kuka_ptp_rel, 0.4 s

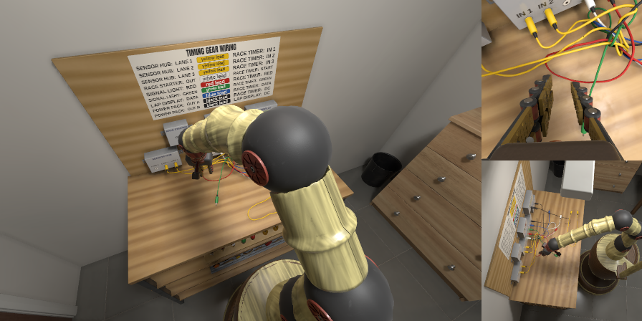R joints -16 1 33 96 -19 37 50, 607 108 112, 30 -11 -95, -36 -93 0, 28. Torso joints 68. Base. Head -22 48. Camera 49 164 778, 62 -25 -74, -37 -93 0

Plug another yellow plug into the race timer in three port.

PTP_REL {A1 7.40, A2 -5.20, A3 1.22, A4 5.18, A5 -0.48, A6 1.22, A7 6.73}
